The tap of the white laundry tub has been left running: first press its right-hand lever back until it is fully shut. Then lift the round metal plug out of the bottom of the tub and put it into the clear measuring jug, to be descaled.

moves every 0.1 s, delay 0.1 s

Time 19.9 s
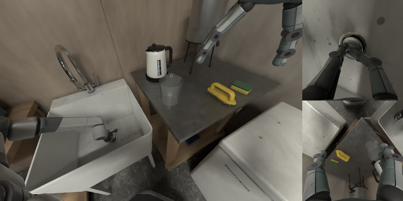C544 R548522306504599511405500532126t500425646i512574647m488574647e610490232 L407686341484593532541536416005t500499641i512481657m488473658e367559285

hold
L502488499
L503475499
L505462500
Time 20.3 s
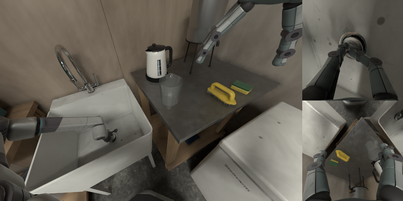C544 R548523306504599511405500532126t500425646i512574647m488574647e610490232 L408683341484593532541536416004t500499640i512482657m488474658e365558282

L507453500
L509447500
L512446500500501500500
L514446501
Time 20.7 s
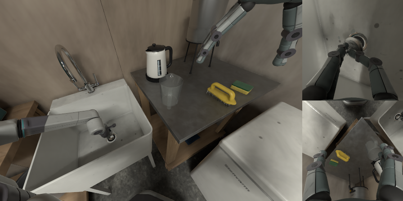C544 R548522306504599511405500532126t500425646i512574647m488574647e610490232 L411663342485593532541536416004t500499640i512482657m488474658e359554272

L517446502500502500500
L520446503500502500500
L521449503499502500500
L523449504499503500500
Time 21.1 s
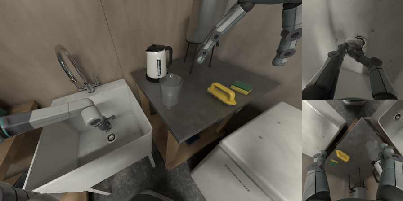C544 R548523306504599511405500532126t500425646i512574647m488574647e610490232 L418641343486594533538535415004t500499640i512482657m488474658e358552268

L525450504500503500500
L526451505500503500500
L527450505500503500500
L526451504500503501500
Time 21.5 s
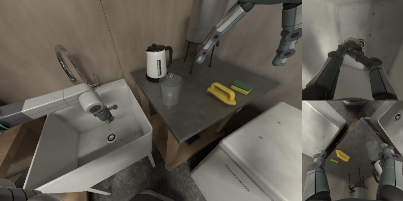C544 R548522306504599511405500532126t500425646i512574647m488574647e610490232 L429620345488594533534535413004t500499640i512482657m488474658e360551273

L527451504500503500500
L528452505499503500500e513488528
L529451505499503500500e516485530
L531452505500504500500
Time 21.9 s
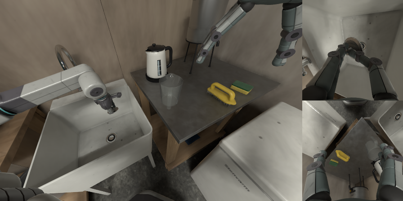C544 R548523306504599511405500532126t500425646i512574647m488574647e610490232 L440601347489594532530534411004t500499640i512482657m488474658e366547284

L533457504499504500500
L536458505499504500500
L538460505499504500500
L540462505498505499500
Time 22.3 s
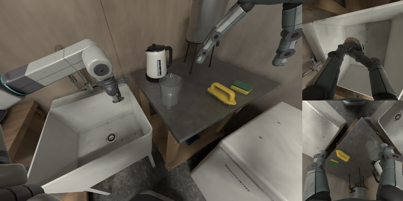C544 R548523306504599511405500532126t500425646i512574647m488574647e610490232 L456580350491595531524533409004t500499640i512482657m488474658e376540297

L542463505498505499500e534479529
L543465505498505500500e536478527
L543466505499505500500e539479525
L545468505498505499500e541482523
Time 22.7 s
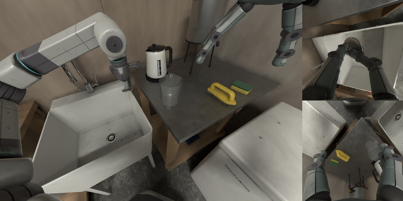C544 R548523306504599511405500532126t500425646i512574647m488574647e610490232 L474565352494596529518529406004t500499640i512482657m488474658e391531308

L547469506498505499500e544482521
L548473506497506500500
L550476506497506500500
L551482506496506499500
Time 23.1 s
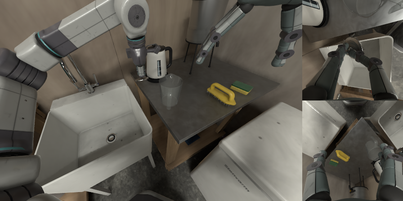C544 R548523306504599511405500532126t500425646i512574647m488574647e610490232 L495555356497597524510525404004t500499640i512482657m488474658e410524316

L551487506495505499500
L548492507495505499500
L543496506495505499500
L533498504496504499500
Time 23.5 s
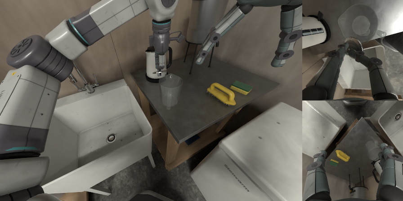C544 R548523306504599511405500532126t500425646i512574647m488574647e609490232 L513551358499598517504517402004t500499640i512482657m488474658e431522320

L523499502498503499500
L511499500499501499500
hold
hold
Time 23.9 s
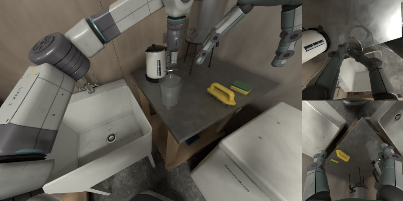C544 R547523306504599511405500532126t500425646i512574647m488574647e609490232 L522551359500599513501513401004t500499640i512482657m488474658e437522320

hold
hold
hold
hold
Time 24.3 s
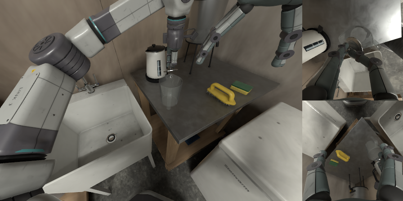C544 R548523306504599511405500532126t500425646i512574647m488574647e609490232 L522551359500599514501514401004t500499640i512482657m488474658e437522320

hold
hold
L499510498497500500500
L499522498494500500500
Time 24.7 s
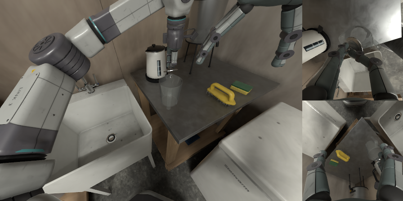C544 R548523306504599511405500532126t500425646i512574647m488574647e609490232 L522552359500599513501513401004t500499640i512482657m488474658e437523321

L500532499493500500500
L500535500494500500500
L500535499495500500500
L499534498497500500500e499515504
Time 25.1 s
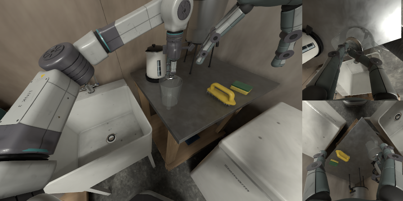C544 R548523306504599511405500532126t500425646i512574647m488574647e609490232 L522566359500600504501504400004t500499640i512482657m488474658e437531323

L499533498498500500500
L499532499
L500528499499500500500
L500524499
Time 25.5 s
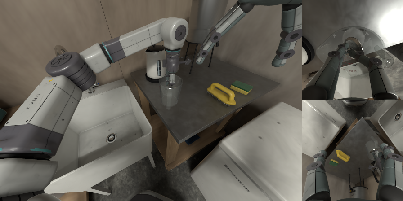C544 R547523306504599511405500532126t500425646i512574647m488574647e609490232 L522581359500600501501501400004t500499640i512482657m488474658e435536324

L500520499
L499519499
L499516499
L499513499
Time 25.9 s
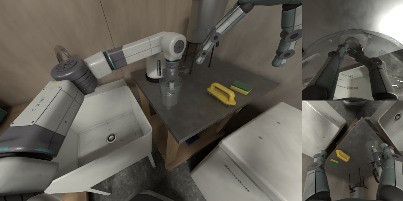C544 R547523306504599511405500532126t500425646i512574647m488574647e609490232 L522591359500600500501500400004t500499640i512482657m488474658e434540324

L500508499
hold
hold
hold
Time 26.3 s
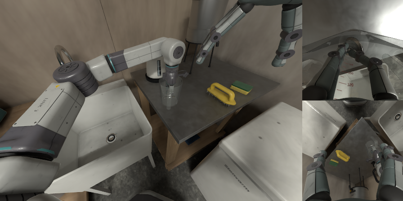C544 R547523306504599511405500532126t500425646i512574647m488574647e609490232 L522593359500600500501500400004t500499640i512482657m488474658e434541325

hold
Lt500510506i500501500m500501500
Lt500521507i500501500m500501500
Lt500521506i501500500m500501500
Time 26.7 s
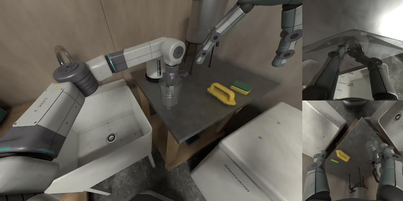C544 R547523306504599511405500532126t500425646i512574647m488574647e609490232 L522593359500600500501500400008t500503643i512482657m488474658e434541325

Lt500517502m500499500
Lt500510500m500499500
Lt500505498
Lt500505498
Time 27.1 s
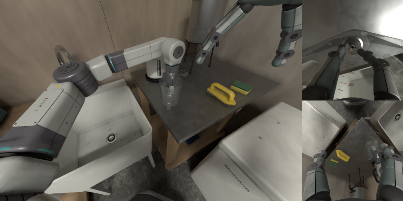C544 R547523306504599511405500532126t500425646i512574647m488574647e609490232 L522593359500600500501500400028t500523646i512482657m488474658e434541325

Lt500503498
Lt500499497
Lt500492496
Lt500485495
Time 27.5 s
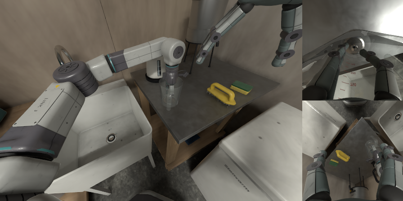C544 R547523306504599511405500532126t500425646i512574647m488574647e609490232 L522593359500600500501500400029t500524643i512482657m488474658e434541325

Lt500489498
L499497499t500499503
L499488499t500506505
L499476499t500507504
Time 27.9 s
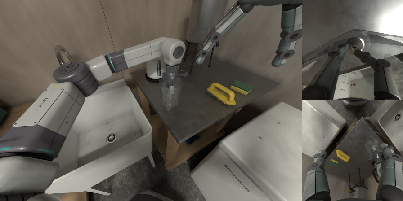C544 R547523306504599511405500532126t500425646i512574647m488574647e609490232 L522592359500600500501500400020t500515642i512482657m488474658e434541324

L499466498
L499459497t500501501
L496456496501500500500t500499499
L492456494502499500500t500498499
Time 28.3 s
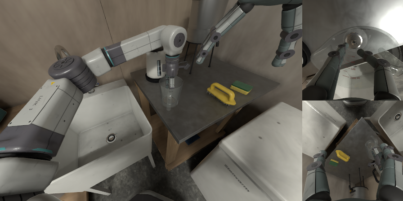C544 R547523306504599511405500532126t500425646i512574647m488574647e609490232 L521576358500600501501501400025t500520645i512482657m488474658e435534323

L488458492503499500500
L484459489505498500500t500499499
L477460484507498501500e480478492
L471461480508497501500e473479490
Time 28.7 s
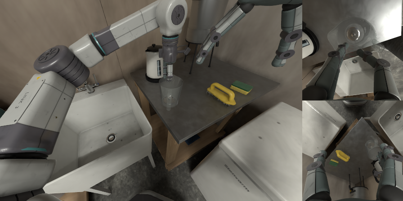C544 R547523306504599511405500532126t500425646i512574647m488574647e609490232 L516561355500600507503507400023t500518644i512482657m488474658e428526321

L467465478509496501500e467475485
L467473478510496501500e466481485
L472480481508497501500e474488488
L480486486506498500500
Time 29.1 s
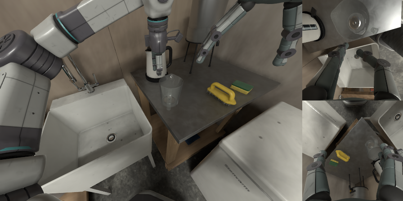C544 R547522306504599511405500532126t500425646i512574647m488574647e610489232 L502547347498598521508521402023t500518643i512482657m488474658e414517315

L489493492
hold
hold
hold
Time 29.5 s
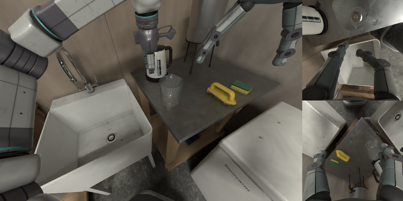C544 R547522306504599511405500532126t500425646i512574647m488574647e610490232 L498545344498597524509524403023t500518643i512482657m488474658e412517314

hold
hold
hold
hold
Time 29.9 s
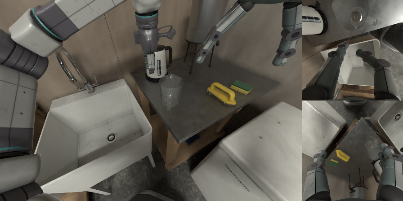C544 R547522306504599511405500532126t500425646i512574647m488574647e610489232 L498545344498597524509524403023t500518643i512482657m488474658e412517314

hold
hold
hold
hold
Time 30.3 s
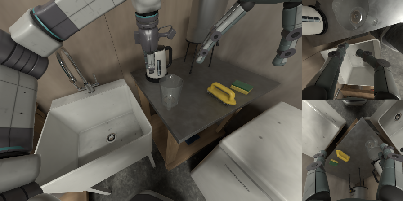C544 R547522306504599511405500532126t500425646i512574647m488574647e609489232 L498545344498597524509524403023t500518643i512482657m488474658e412517314

hold
hold
hold
hold
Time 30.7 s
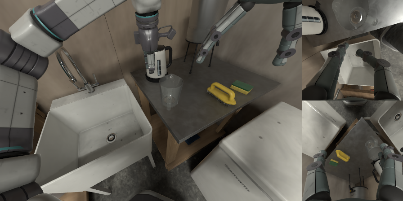C544 R547522306504599511405500532126t500425646i512574647m488574647e610489232 L498545344498597524509524403023t500518643i512482657m488474658e412517314

hold
hold
hold
hold
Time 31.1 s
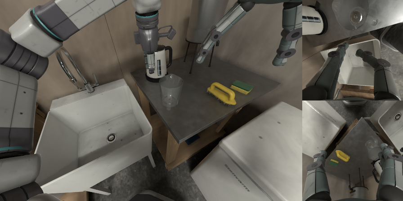C544 R547522306504599511405500532126t500425646i512574647m488574647e610489232 L498545344498597524509524403023t500518643i512482657m488474658e412517314

done
